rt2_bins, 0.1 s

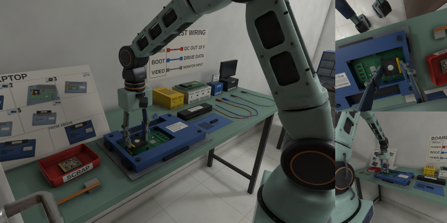R 510 -42 56, 1 0 -100, 34 94 1, 55. Base. Camera 122 442 440, 44 -80 -42, -87 -49 3

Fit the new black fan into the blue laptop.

0 128 128 128 128 128 128 171 128 128 128
